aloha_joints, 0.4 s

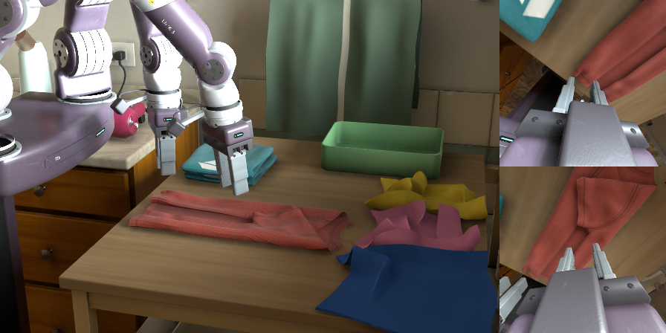R joints -17 26 21 93 7 34 -35, 475 -47 901, 9 10 -99, 72 -69 0, 38. L joints -31 19 9 131 1 21 63, 308 38 890, 0 -1 -100, 54 -84 1, 32. Torso joints 657. Base. Camera 850 -1221 1383, -26 90 -34, 96 28 -1
[-0.543, 0.338, 0.154, 2.280, 0.026, 0.367, 1.094, 0.34, -0.297, 0.448, 0.367, 1.621, 0.120, 0.587, -0.604, 0.40, 0.657, 0.000, 0.000, 0.000]

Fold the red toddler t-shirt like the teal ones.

[-0.454, 0.292, 0.153, 2.315, 0.008, 0.383, 1.279, 0.40, -0.196, 0.305, 0.417, 1.780, 0.130, 0.566, -0.902, 0.40, 0.657, 0.000, 0.000, 0.000]
